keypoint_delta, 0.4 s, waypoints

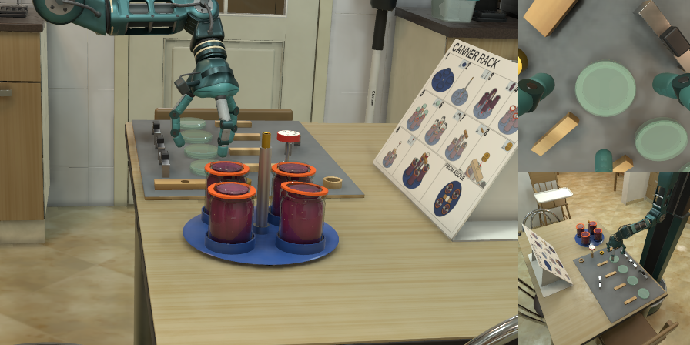R -69 443 1583, 0 100 -1, -43 1 90, 97, tips 0 -57 152, 49 28 152, -49 28 152. Base. Camera 509, 2 30 95, 100 -5 0

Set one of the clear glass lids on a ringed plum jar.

R499524500492501518507499486t500511500i491495500m510495500 B500500500
